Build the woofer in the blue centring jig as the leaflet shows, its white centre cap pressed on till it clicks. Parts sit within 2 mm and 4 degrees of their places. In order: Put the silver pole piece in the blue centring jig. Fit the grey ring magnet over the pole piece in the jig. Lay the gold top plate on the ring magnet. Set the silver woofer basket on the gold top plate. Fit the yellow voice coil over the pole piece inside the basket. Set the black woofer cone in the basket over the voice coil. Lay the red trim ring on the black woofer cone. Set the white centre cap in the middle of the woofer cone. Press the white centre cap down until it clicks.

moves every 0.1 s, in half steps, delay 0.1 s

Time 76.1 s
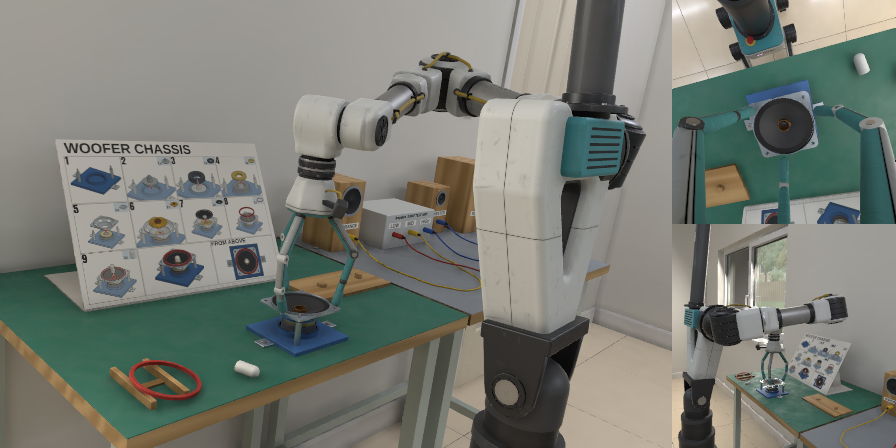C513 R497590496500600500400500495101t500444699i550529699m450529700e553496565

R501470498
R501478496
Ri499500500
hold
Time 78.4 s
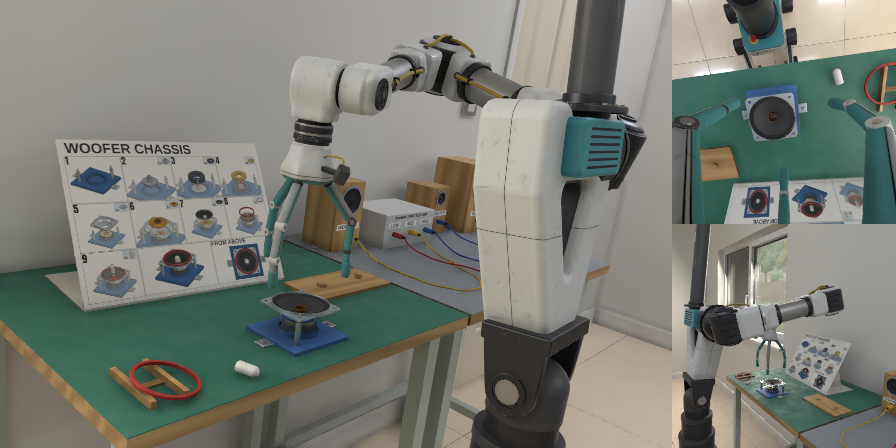C513 R493575489498600502402499481145t500421700i569539700m431540700e548488560

R430484391505464504500t500511500i491495500m509495500
R430502391505464504500t500511500i491495500m509495500
R429518393502464505500t500511500i491495500m509494500
R432536398503462503500t500511500i490495500m509494500
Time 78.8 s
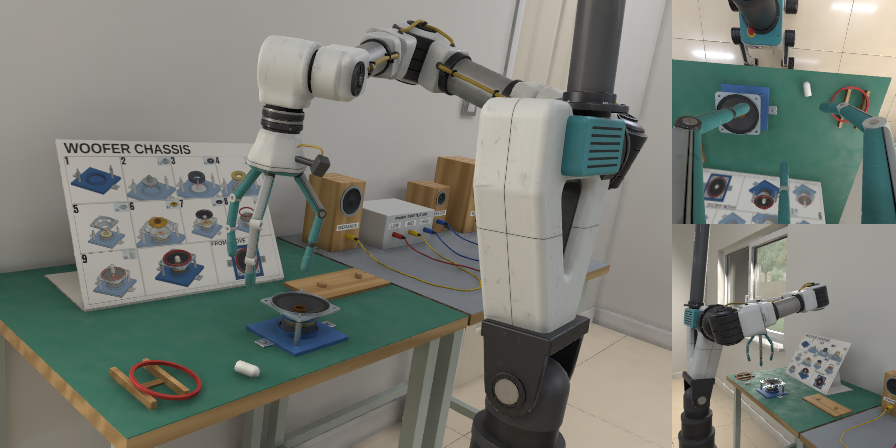C513 R481571472497600504408498461118t500436700i557533700m443533700e532485545

R437552402502462505500t500511500i490495500m509494500e432534415
R444570413504464506500t500511500i490494500m510495500
R452584424504464506500t500512497i490494500m510495500
R466594446502466505500t500512487i490494494m510494495
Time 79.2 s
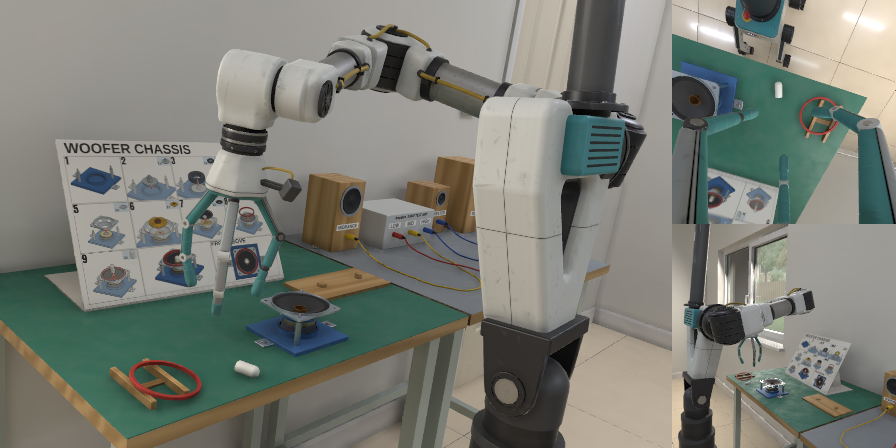C513 R469579455494600505419498442089t500451700i545526700m455526700e519491530

R477594462502470505500t500512477i490494483m510494484
R488578481501478503500t500512472i490494472m510494474
R497558490501486503500t500511481i491495475m509495474
R499532496t500510492i491495485m509495484
